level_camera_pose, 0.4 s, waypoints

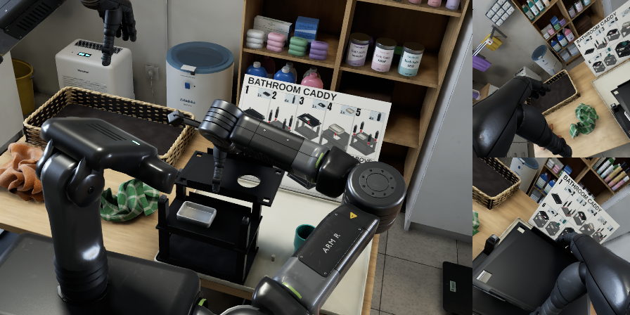R 26 740 946, 0 100 0, 31 0 95, 96, tips 16 -23 117, 21 117 118, 4 117 119, -12 117 116, -27 105 102. L -202 472 985, 0 100 0, -23 0 -97, 96, tips 15 12 123, 21 -106 124, 4 -106 125, -13 -107 122, -28 -104 102. Base. Camera 996, 4 59 80, 100 -6 0
R506685487500600500531500595096t500500500i500500500m500500500r500500500l500500500 L449618496500600500477500403096t500500500i500500500m500500500r500500500l500500500 B500500500

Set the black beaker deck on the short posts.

R496688482500600500531500595096t498533507i499477507m500487503r501495502l500502498
